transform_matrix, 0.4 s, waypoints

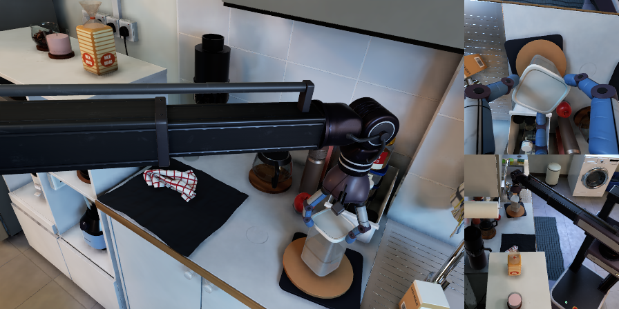R -2 -880 162, 0 0 -100, 96 29 0, 82, tips 0 -48 146, 43 24 146, -44 24 146. Camera -395 -513 657, 78 -25 -57, -25 -96 7
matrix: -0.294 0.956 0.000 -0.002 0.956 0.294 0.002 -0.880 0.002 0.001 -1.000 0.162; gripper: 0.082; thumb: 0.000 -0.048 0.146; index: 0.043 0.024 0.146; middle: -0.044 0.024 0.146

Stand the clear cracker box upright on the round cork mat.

matrix: -0.294 0.956 0.000 -0.001 0.956 0.294 0.002 -0.879 0.001 0.001 -1.000 0.152; gripper: 0.068; thumb: 0.000 -0.018 0.138; index: 0.003 0.002 0.131; middle: -0.004 0.003 0.132
